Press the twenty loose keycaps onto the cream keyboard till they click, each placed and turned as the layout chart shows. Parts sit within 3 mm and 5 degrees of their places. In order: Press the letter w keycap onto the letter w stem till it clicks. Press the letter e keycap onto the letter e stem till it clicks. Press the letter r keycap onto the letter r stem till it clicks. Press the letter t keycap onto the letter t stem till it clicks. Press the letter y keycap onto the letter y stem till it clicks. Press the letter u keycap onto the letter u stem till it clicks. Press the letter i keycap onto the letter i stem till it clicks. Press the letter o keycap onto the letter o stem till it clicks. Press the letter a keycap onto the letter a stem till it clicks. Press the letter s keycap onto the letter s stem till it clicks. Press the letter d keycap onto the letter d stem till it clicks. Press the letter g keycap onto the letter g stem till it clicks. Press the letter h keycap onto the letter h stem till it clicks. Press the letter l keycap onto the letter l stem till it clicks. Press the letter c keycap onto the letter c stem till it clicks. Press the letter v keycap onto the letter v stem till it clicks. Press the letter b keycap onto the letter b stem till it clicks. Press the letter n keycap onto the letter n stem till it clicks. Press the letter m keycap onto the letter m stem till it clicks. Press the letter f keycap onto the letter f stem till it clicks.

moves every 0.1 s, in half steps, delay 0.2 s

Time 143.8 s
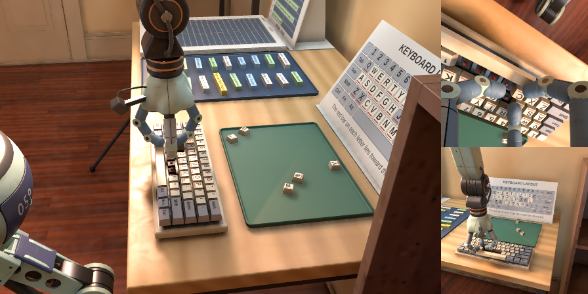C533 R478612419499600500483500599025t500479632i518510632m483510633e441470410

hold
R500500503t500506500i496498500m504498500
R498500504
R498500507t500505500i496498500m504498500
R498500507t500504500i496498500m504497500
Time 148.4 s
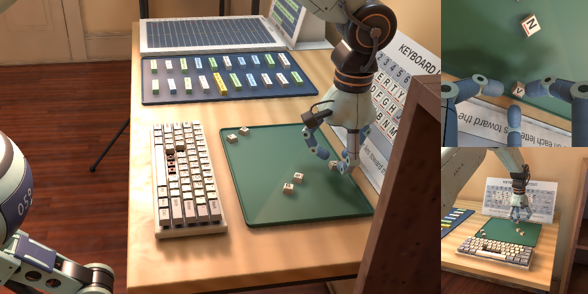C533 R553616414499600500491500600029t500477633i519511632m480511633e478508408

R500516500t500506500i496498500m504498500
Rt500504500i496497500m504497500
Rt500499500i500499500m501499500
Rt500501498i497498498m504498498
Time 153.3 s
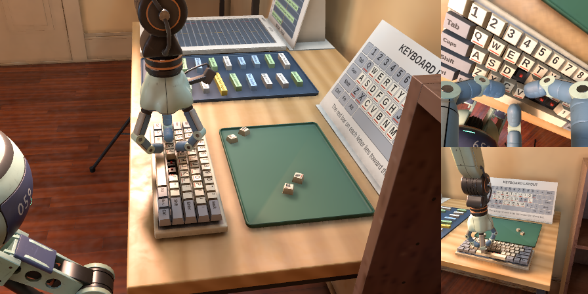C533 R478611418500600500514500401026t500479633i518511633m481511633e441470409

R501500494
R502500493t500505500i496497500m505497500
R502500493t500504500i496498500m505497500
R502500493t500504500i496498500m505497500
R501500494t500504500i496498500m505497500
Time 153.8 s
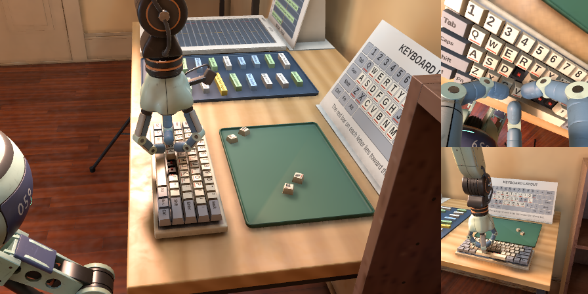C533 R478611417500600500514500401018t500484633i515509633m485508633e441470409

Rt500505500i496497500m505497500
R500504500t500505500i496497500m505497500
R500506500t500505500i495497500m505497499
R500508500t500505500i495498500
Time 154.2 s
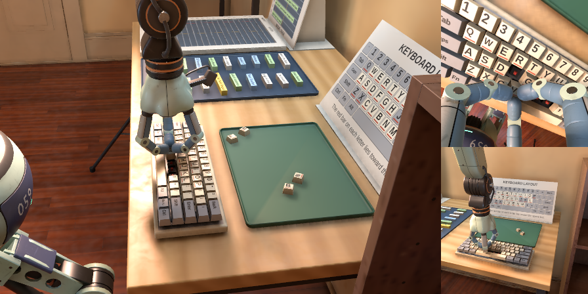C533 R478611416500600500514500401007t500489633i511506633m491505633e441470408

Rt500501499i499500499m502499498
R500502500498502501500t500504497i496498496m506496496
R500504500498514501500t500507495i492495493m509494493
R500502500500524500500t500509494i490494492m511493491
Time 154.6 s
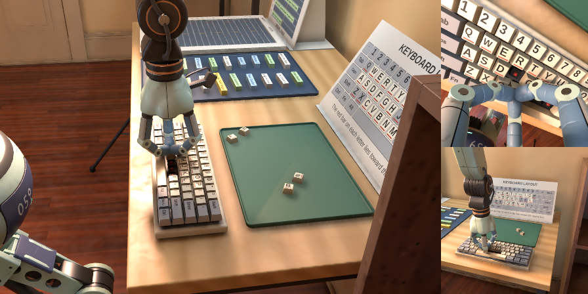C533 R478612416500600500514500401000t500493634i507504634m494504634e442470408

R500496500502520499500m511493492
R500490500
R492488493t500507495
R484490490
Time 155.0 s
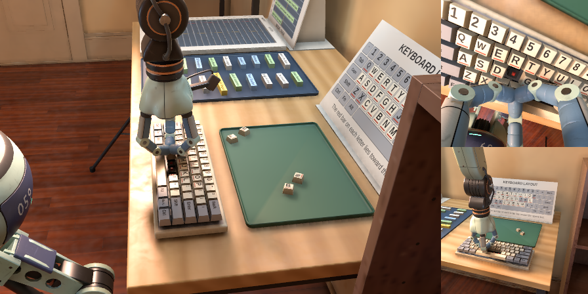C533 R478612416499600500502500400000t500494633i507503632m495504633e441470408

R487494493
hold
hold
hold
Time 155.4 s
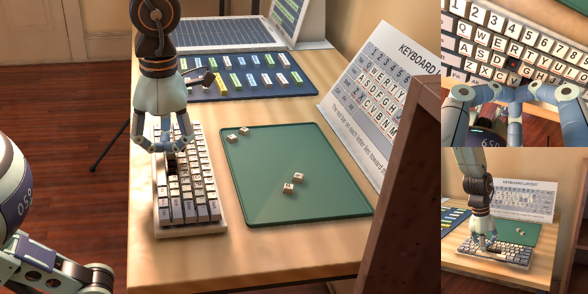C533 R476610414500600500501500400000t500494633i507503632m495504633e438468407

R509506505t500503498i495498497m505496496
R516510510t500502499i497499499m503497498
R513512507m503498497
R504512502t500502498i497499498
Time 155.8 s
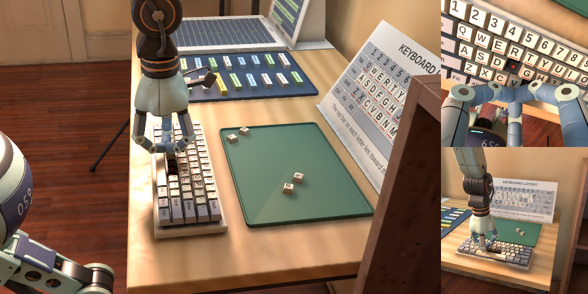C533 R476611415500600500501500400000t500494633i507504632m495504633e439469408

hold
R500502500500502500500
R500502500500512500500t500504497i494497496m507496495
R500500500500522500500t500507495i491495493m510494492
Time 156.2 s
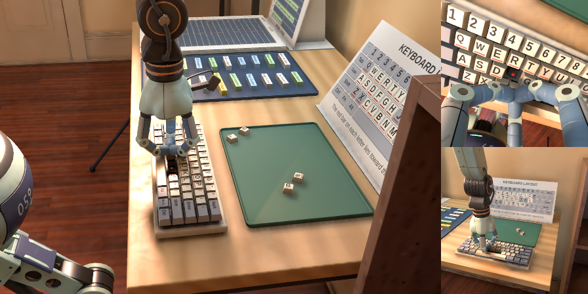C533 R478613416499600500501500400000t500493633i507504632m494504633e442470408

R500496500500518500500
R500490500t500508496m510493493
R492488496i491495494
R484490492
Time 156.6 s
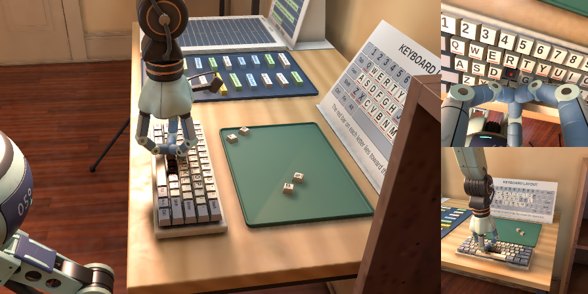C533 R478612416499600500490500401000t500494632i507504632m495504633e442470408

R485494494t500507495m510493492
hold
hold
Rt500503498i495498497m505496496
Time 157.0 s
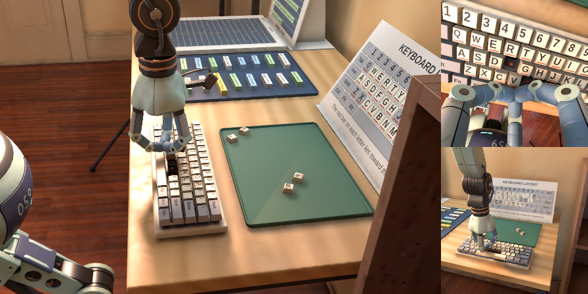C533 R475610415499600500490500401000t500494633i507504632m495504633e438468408

R503500500t500501498i497499498m504497497
R511504504m503498497
R516510508t500502498i497499498
R513514507
R504514502
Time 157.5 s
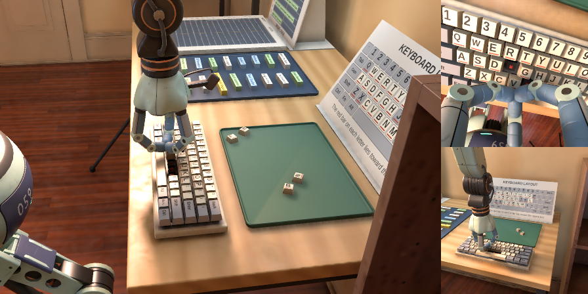C533 R477611415499600500490500401000t500493633i507504632m494504633e439469408

R500512500
R500514500t500503498i496498497m505497497
R500520500t500506496i493496495m509495494
R500522500t500507496i491495494m510493493
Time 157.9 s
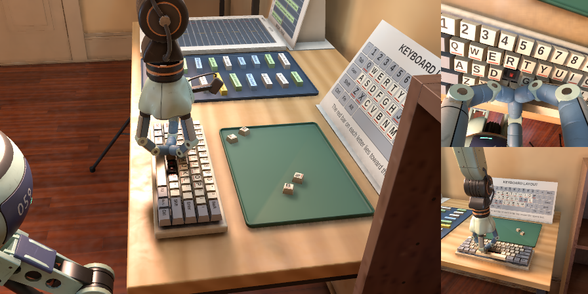C533 R478613416499600500490500401000t500493632i507504632m494504632e442471408

R502522499
R503518500t500507498
R503502500m510493495
R503486500
R500486500t500507496
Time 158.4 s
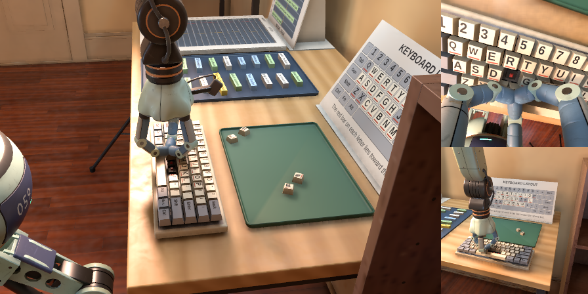C533 R478613416499600500490500401000t500494630i506503630m494504631e443471409

Rm510493492
R500498500
hold
hold
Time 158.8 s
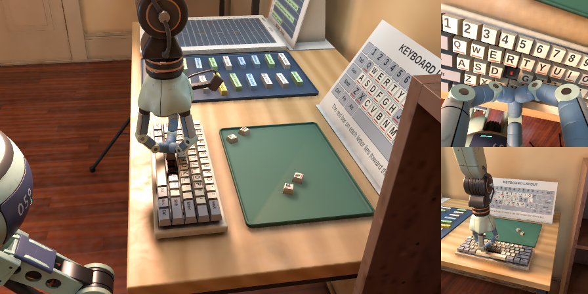C533 R478611416499600500490500401000t500494632i507504632m495504633e441470408

hold
R503480498500494500500t500505496i493496494m508494493
R510462497500482500500t500496499i501501498m499500497
R525464490500458500500t500485501i510507500m488506499
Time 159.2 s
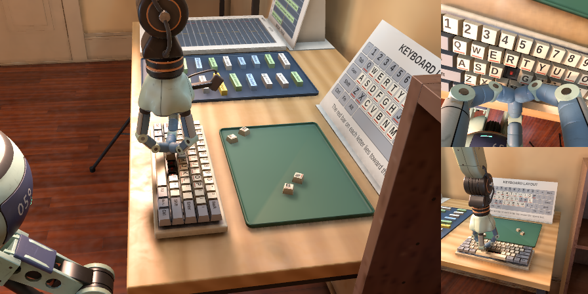C533 R478611416499600500490500401000t500494632i507504632m495504633e441470408

R540478483500432500500t500483501i513508501m485509500
R554490481500412500500
R559498478500400500500t500495500m493504501
R564500478499392498500
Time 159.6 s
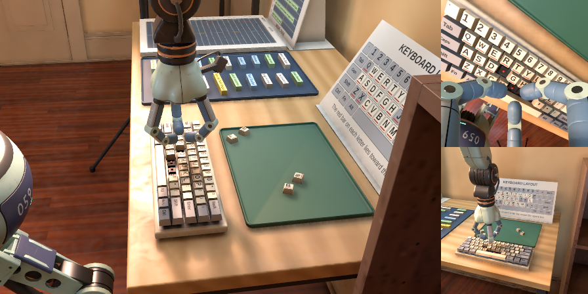C533 R485604413499600500529501404023t500479633i516510632m484510632e437468407

R564500475499392498500t500501500m500499500
R563500476500392500500
R563500476500392500500
R564500478499392498500
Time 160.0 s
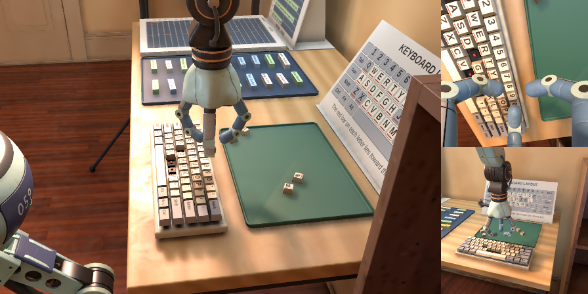C533 R497604409499600500583501445030t500477633i520512633m480512633e444472405

R565500476499390498500
R563500476499390498500
R563502476499392498500
R561508477500394500500
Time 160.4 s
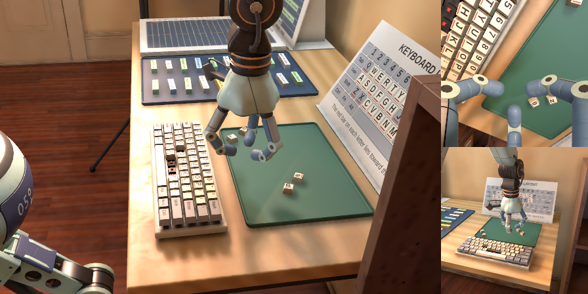C533 R512604403499600500595501533029t500477633i520512633m480511632e452477403

R559518478500398500500
R549530481499416498500
R536538487499438498500
R519540495499466498500
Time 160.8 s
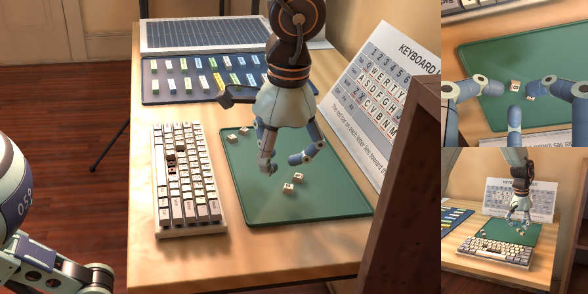C533 R524606398499600500552500585029t500477633i520512633m480511632e460484401

R506536498
R500522500502498499500
hold
hold
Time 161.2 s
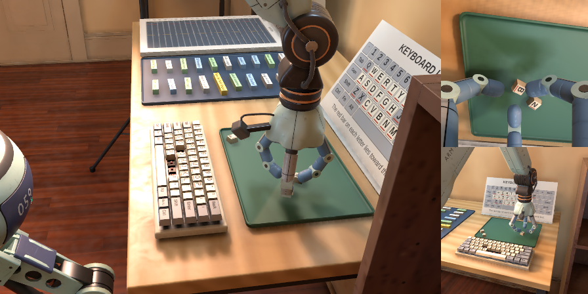C533 R529614396499600500525501597029t500477633i520512633m480511632e466491400

hold
R500512500t500505500i496497500m504498500
R500522500500502500500
R500516500t500505500i496497500m504498500
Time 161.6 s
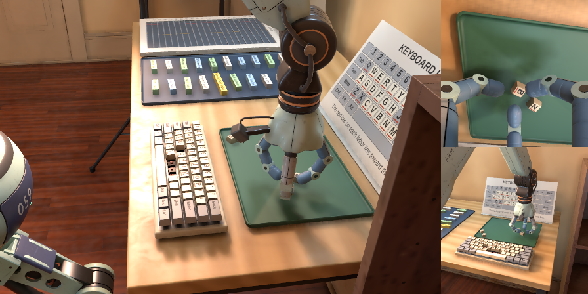C533 R529616397500600500525500597029t500478633i520512633m481511632e467491400

Rt500504500i495498500m504498500
Rt500499500i499500500m501500500
Rt500502498i496498498m503498498
Rt500502500i498499500m502499500
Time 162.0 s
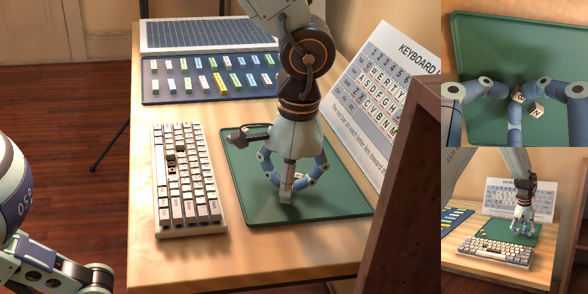C533 R529618397499600500526500597017t500484633i515508633m485509633e468493400

Rt500502499i497498499m503498499
Rt500502499i496498498m504498498
Rt500501499
hold
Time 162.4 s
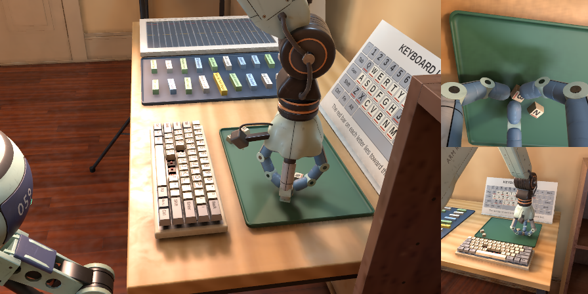C533 R529618397499600500526500597015t500485632i514507633m486507633e468492400

hold
R500494500
R498486501498502501500
R490468503498508501500
R473452508500518500500
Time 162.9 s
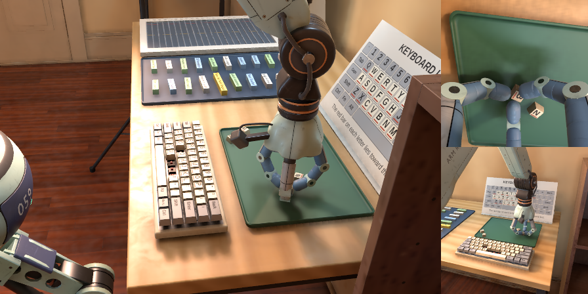C533 R529618397499600500526500597014t500486631i514506633m486507632e468492400

R438448516500538500500
R407456525500560500500
R391470530500570500500
R386482529501572502500
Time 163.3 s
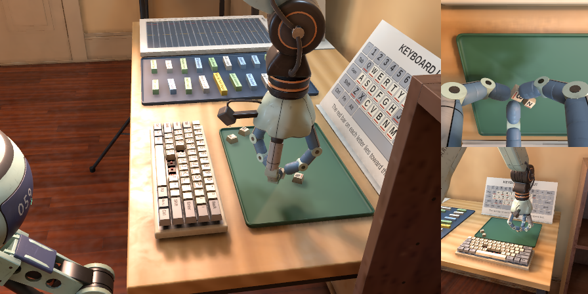C533 R522609398499600500541500591014t500486631i514506633m486507632e460484401

R384494531501574502500
R387504531501574502500
R391514530501570502500
R403522526501562502500
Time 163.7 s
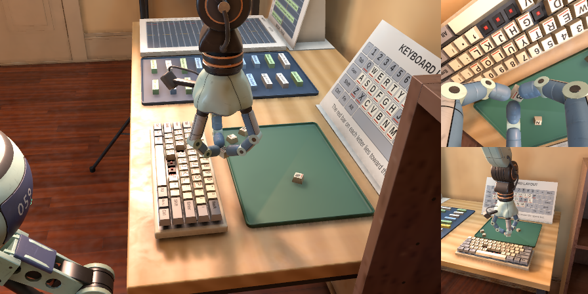C533 R498604405500600500582500557014t500486631i514506633m486507632e445472404

R436526515500542503500
R472526507500520503500
R492524503
R498518501
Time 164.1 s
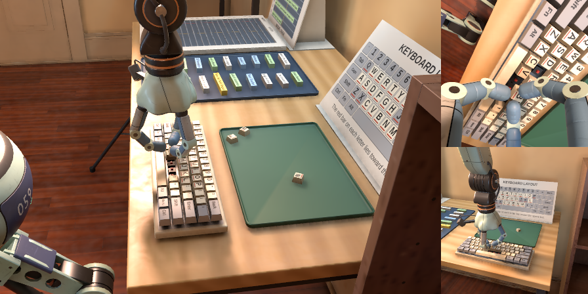C533 R478608410500600500598500517014t500486631i514506633m486507632e438468406

R500510500
hold
hold
Rt500501500i497499499m503499499
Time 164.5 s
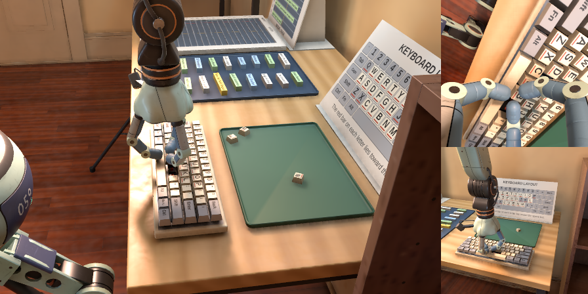C533 R477612411499600500599501515014t500486631i514506633m486507632e441470407

hold
Rt500499500i501501500m499501500
Rt500495501i506504502m494503502
Rt500492501i509505502m492505502
Rm493504502
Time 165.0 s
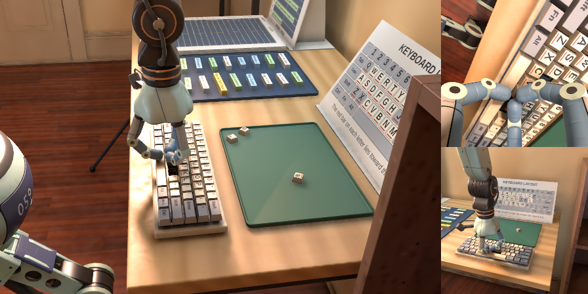C533 R477612411499600500599501515009t500486631i510506631m490506630e441470407

R500496500
R500492500
hold
hold
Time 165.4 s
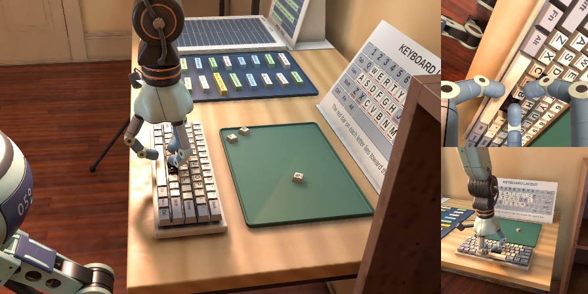C533 R477612411499600500599501515026t500479632i518510633m482510633e441470406

hold
R503500500t500506500i496498500m504498500
R504500502
R506500501i496498500m504497500
R506500501t500504500i495497500m504497500
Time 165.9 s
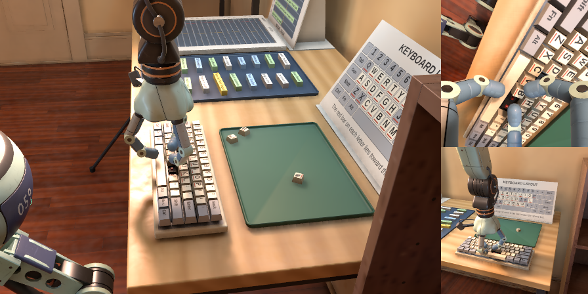C533 R477611411499600500599501515025t500480632i518510633m482510633e440469406

R506498501t500503500m504497500
R504500502t500504500i495497500m505498500
R503502500t500504500i495497500m505498500
R503504500t500504500i495497500m505498500
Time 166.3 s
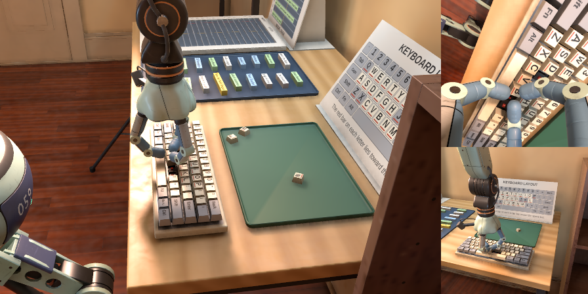C533 R478611411499600500599501515012t500486633i512507633m487507633e441470406

R500506500t500504500i495497500m505497500
R500508500t500505500i495497500m505497500
Rt500505500
R500502500500502500500t500502499i497499498m503498498
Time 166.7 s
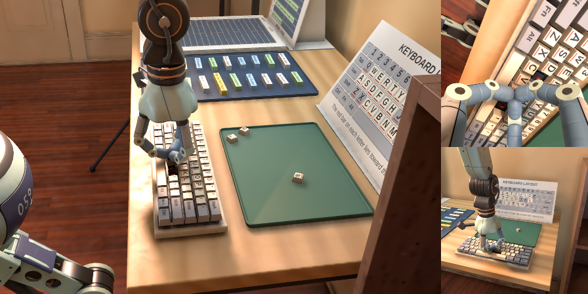C533 R479612411499600500599501515001t500491633i507504633m493504633e442470407

R500504500500514500500t500505496i492496494m507496494
R500504500500524500500t500508494i489494491m511494491
R500498500500518500500i488494491m512493491
R500492497
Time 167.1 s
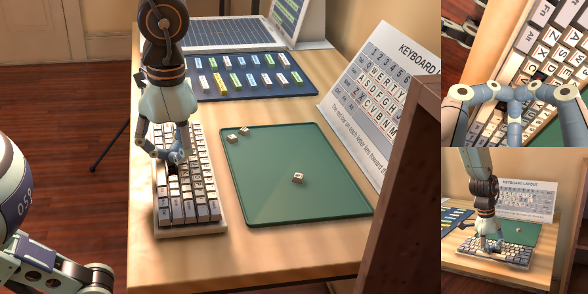C533 R479612411499600500599501513000t500492634i507503634m493504634e442470407

R505488491
R509488485
R508494488
R503498495
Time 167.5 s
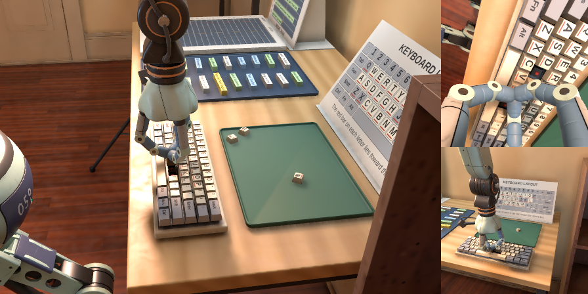C533 R479611410499600500600501503000t500493633i507502633m494503634e441470406

hold
hold
R493506511t500503498i493497496m506497496
R488512517t500502498i495499497m505498497
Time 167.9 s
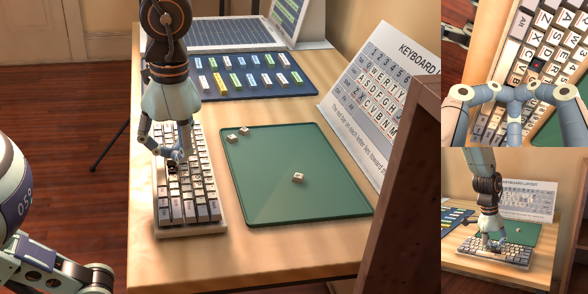C533 R480610409499600500600501503000t500493633i507502633m494503634e441469406

R492514512
R498512504t500502498
R500512500
R500516500
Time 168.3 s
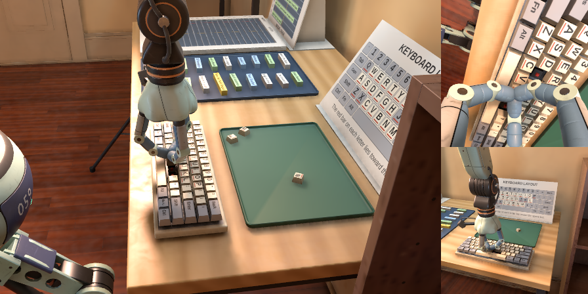C533 R479612411499600500600501503000t500492633i507503634m494504634e442470407

R500522500
R498524501t500503499i493498497m506497497
R498522501t500506497i490496495m509496495
R498520501t500507497i488495494m511495494
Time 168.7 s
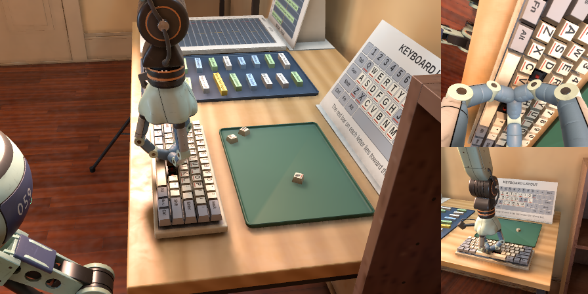C533 R479613411500600500600501503000t500492632i507502632m493503632e443471407

R498504501t500507497m512494494
R497488500t500507497
R500488500i488495493
R500492500i488495491m511494491
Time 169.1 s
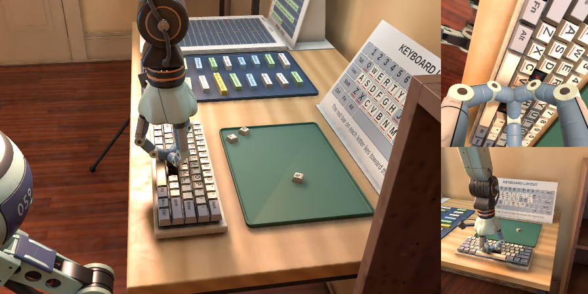C533 R479613411499600500600501503000t500493632i507502633m494503633e443471407

Ri488495491
hold
R503496500500502500500
R510480500500510500500t500502497i494498494m505498494
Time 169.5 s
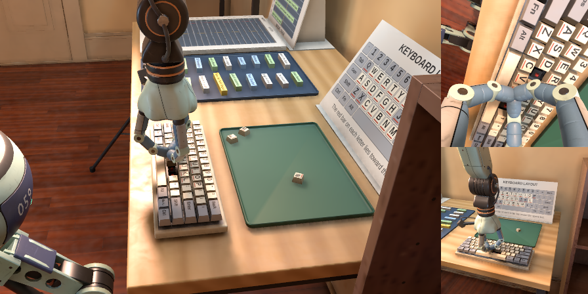C533 R479611411499600500600501503000t500493633i507502634m494503634e441470407

R523464497500522500500t500492500i505505498m495504498
R553466496500554500500t500485500i513509499m487508499
R583476495500584500500t500486501
R603490495500602500500
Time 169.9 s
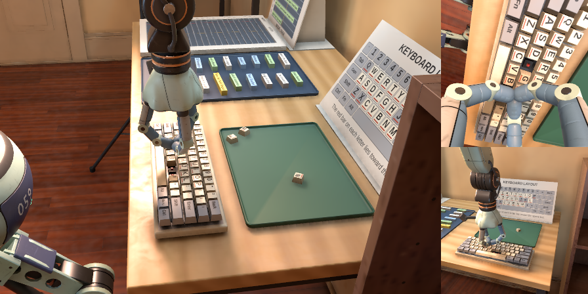C533 R482606411499600500599501490004t500489632i508504632m492504632e438468406

R607498494500608500500
R607500494500610500500
R607502494499610498500m499501500
R607508494499610498500
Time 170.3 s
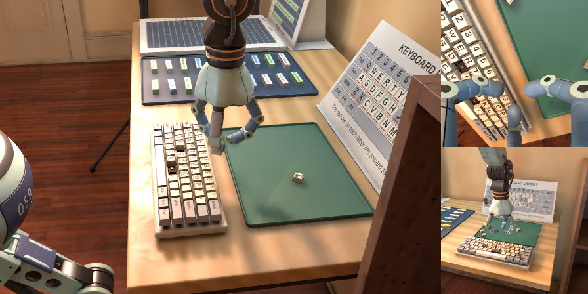C533 R504604410498600500564501424028t500477633i519511632m481511632e447473406

R605516494500608497500
R593530495500596497500
R576540496499578498500
R544542498499546498500
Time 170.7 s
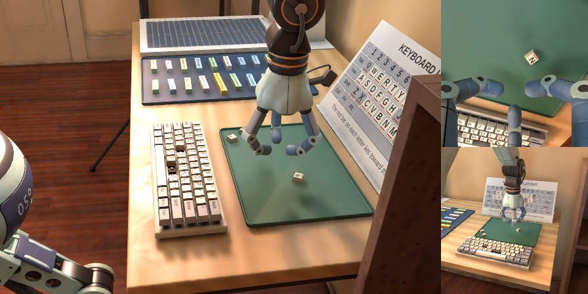C533 R525606408498600500499500400029t500477633i519511633m480511632e461484405

R514538499500518497500
R502522499
hold
R500502500
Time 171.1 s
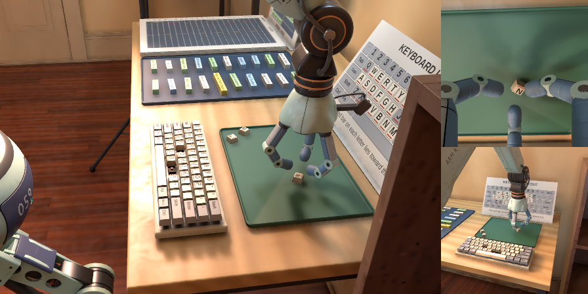C533 R535615408499600500461500408029t500477633i519511633m480512632e470495405

hold
Rt500506500i496498500m504497500
R500512500
R500522500i496498500m504497500
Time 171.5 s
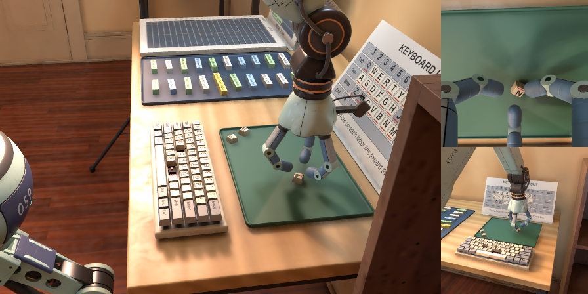C533 R535616408499600500461500408029t500477633i519511632m480511632e470495405

R500516500t500504500i496498500m504498500
Rt500499500i499500500m501500500
Rt500502498i496498498m504498498
Rt500502500i498499500m502499500
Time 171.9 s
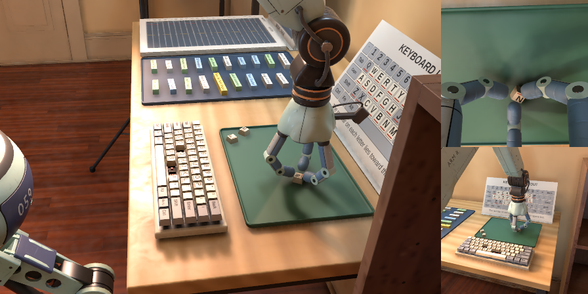C533 R535619408499600500461500408018t500483633i515509633m485508633e471497405

Rt500502499i497498498m503499498
Rt500501499i496498498m504499498
hold
hold
hold
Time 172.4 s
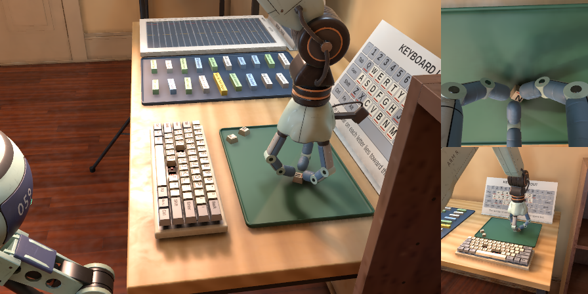C533 R535619408499600500461500408015t500486631i514507632m486507632e471496405

hold
R500494500
R500486500500498500500
R497468500500494500500
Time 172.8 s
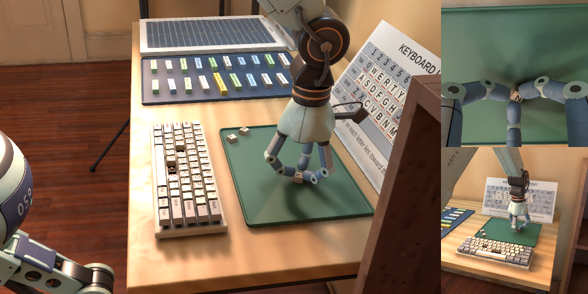C533 R535619408499600500461500408015t500486631i514506632m486507632e471496405

R493452501498488501500
R482450499498466501500
R469456499500444500500
R458468498500422500500
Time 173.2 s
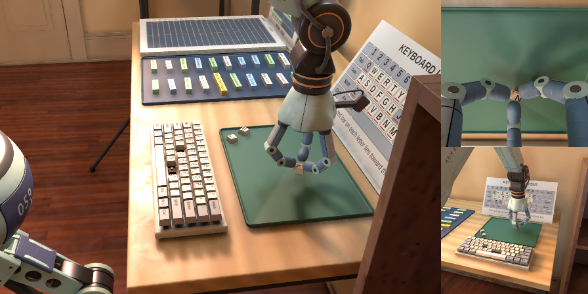C533 R535612408499600500466500406015t500486631i514506632m486507632e468493405

R451480496500408500500
R446492497500400500500
R445498498500396503500
R445500498500394503500
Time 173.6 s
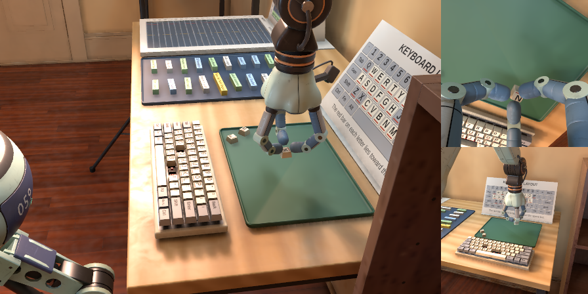C533 R526605407500600500519500402015t500486631i514506632m486507632e460484405

R446500497500394500500
R445500495500394500500
R443498496498394501500
R443500496498394501500
